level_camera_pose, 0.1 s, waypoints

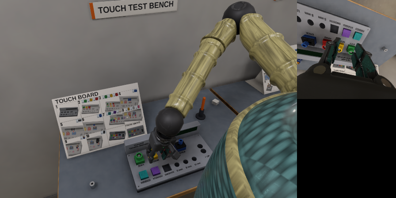R 23 637 467, -16 97 19, -94 -9 -33, 44. Base. Camera 799, -1 61 79, 100 1 0
R506659367484597519406491467044 B500500500

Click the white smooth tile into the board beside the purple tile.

R506660367485597519406492467044 B493500488
